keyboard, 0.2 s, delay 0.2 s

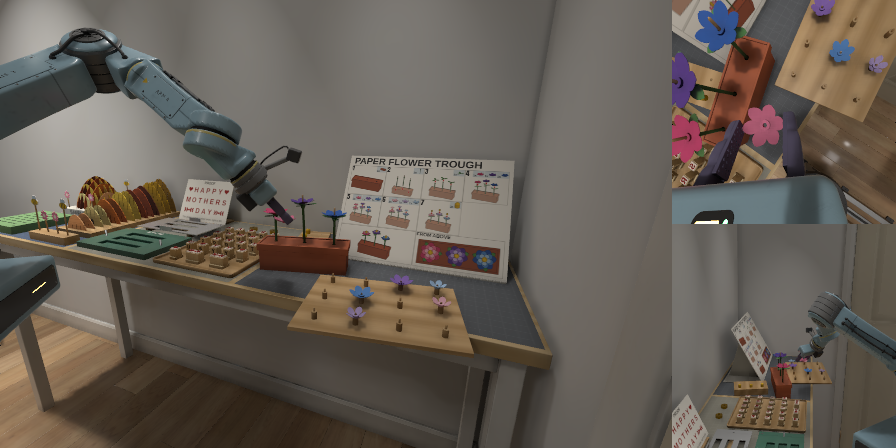R -98 147 590, 59 77 23, 37 -1 -93, 46. Camera 1084, 0 26 97, 100 -2 0

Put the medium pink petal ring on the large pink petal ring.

> a25 r9 w30 x1
